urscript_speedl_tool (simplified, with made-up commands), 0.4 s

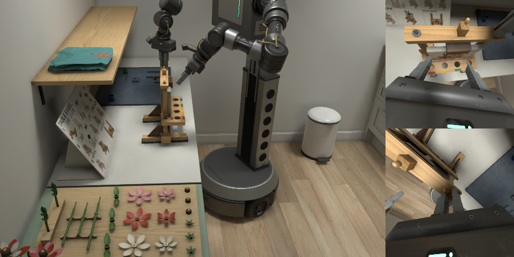R -134 641 1699, -1 100 0, -85 -1 52, 13. L -45 659 1569, -61 78 14, 22 -1 98, 82. Base. Camera 1734, 0 51 86, 100 -1 0

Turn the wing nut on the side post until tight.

right: speedl(in_tool([0.001, -0.001, 0.000, 0.00, 0.00, 0.12]), a=5)
right: rq_move(237)
left: speedl(in_tool([0.000, 0.000, 0.000, 0.00, 0.00, 0.00]), a=5)
left: rq_move(65)
set_base([0.000, 0.000, 0.000])
